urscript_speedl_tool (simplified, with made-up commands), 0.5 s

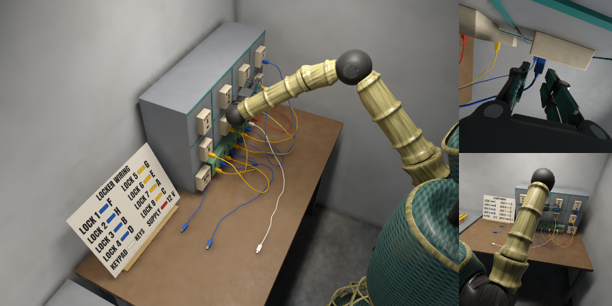R 108 924 1356, 35 -1 94, 0 -100 -1, 32. Base. Camera 1265, 0 71 71, 100 0 0

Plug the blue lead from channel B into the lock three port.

speedl(in_tool([-0.102, 0.021, -0.112, 0.11, 0.12, 0.01]), a=5)
rq_move(182)
set_base([0.000, 0.000, 0.000])
